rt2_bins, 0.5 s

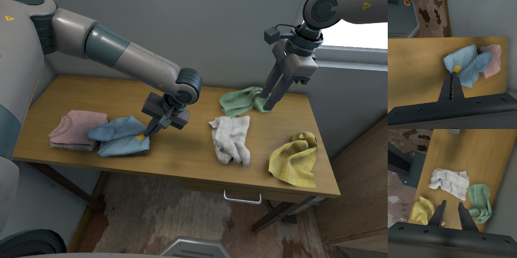R 561 -155 1016, 0 14 -99, 99 15 2, 39. L 490 209 885, -1 54 -84, 0 84 54, 4. Base. Head 7 53. Camera 130 9 1414, 60 7 -80, 12 -99 0

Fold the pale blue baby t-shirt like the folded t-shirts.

0 131 121 128 122 130 119 178 128 111 120 123 128 128 255 128 128 128 128 128
